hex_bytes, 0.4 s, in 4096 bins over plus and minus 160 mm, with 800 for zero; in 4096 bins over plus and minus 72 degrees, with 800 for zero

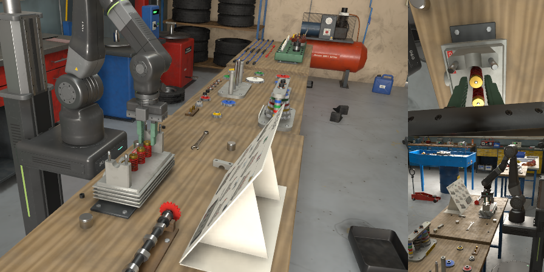R -146 466 1033, 0 100 0, 96 0 -28, 29. Base. Camera 1400, 2 40 92, 100 -5 0

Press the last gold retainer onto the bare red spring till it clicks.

8007FD77D800800800BD7800800800
